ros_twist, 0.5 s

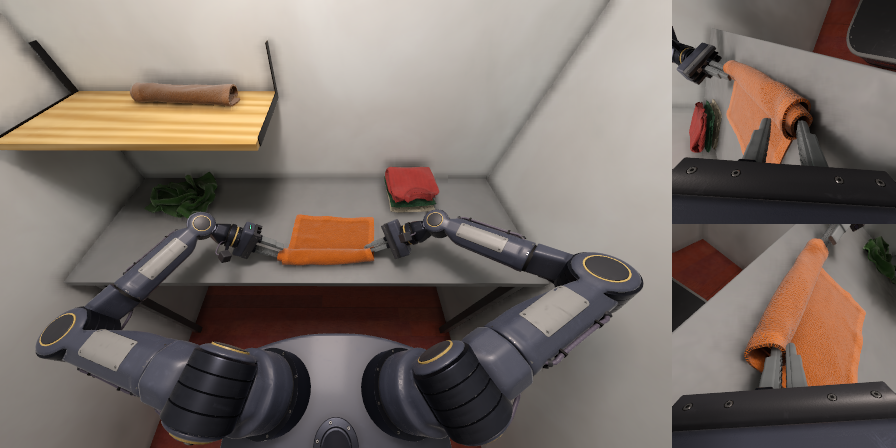R 439 -110 833, 0 81 -59, 74 39 54, 4. L 423 189 849, 0 -82 -57, -22 55 -81, 30. Base. Head 0 52. Camera 48 0 1468, 61 0 -79, 0 -100 0

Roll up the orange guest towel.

right_twist: {linear: {x: 0.000, y: 0.000, z: 0.000}, angular: {x: 0.00, y: 0.00, z: 0.00}}
right_gripper: {position: 0.000}
left_twist: {linear: {x: 0.003, y: -0.054, z: -0.009}, angular: {x: -0.02, y: 0.12, z: 0.09}}
left_gripper: {position: 0.030}
cmd_vel: {linear: {x: 0.000, y: 0.000}, angular: {z: 0.000}}
head: {pan: 0.00, tilt: 0.00}
